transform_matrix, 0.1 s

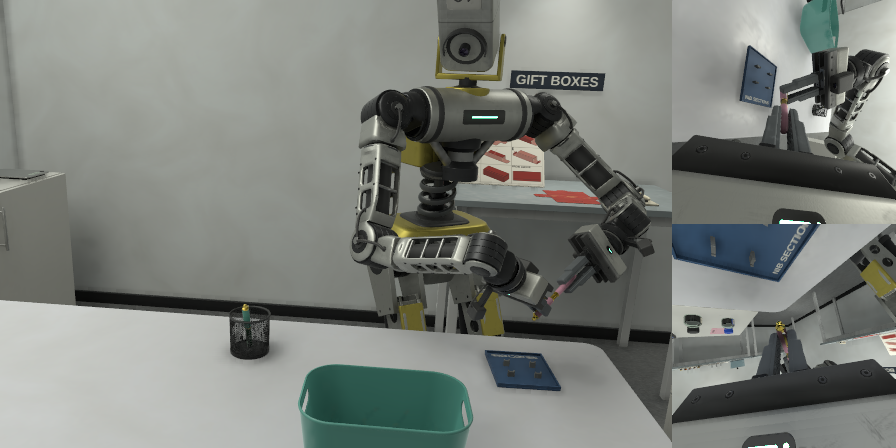R 427 -85 113, -11 78 -61, -99 -15 -2, 11. L 416 -10 148, 10 -86 -50, -36 -50 79, 10. Base. Camera 1198 -893 528, -87 42 -25, 43 90 3
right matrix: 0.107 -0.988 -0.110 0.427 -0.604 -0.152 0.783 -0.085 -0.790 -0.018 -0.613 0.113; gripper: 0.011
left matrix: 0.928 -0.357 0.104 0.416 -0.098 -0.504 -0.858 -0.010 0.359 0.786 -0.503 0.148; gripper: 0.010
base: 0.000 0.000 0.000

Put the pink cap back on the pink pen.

right matrix: 0.100 -0.989 -0.104 0.426 -0.620 -0.144 0.772 -0.081 -0.779 -0.012 -0.627 0.117; gripper: 0.000
left matrix: 0.928 -0.358 0.101 0.416 -0.099 -0.499 -0.861 -0.011 0.359 0.789 -0.498 0.149; gripper: 0.006
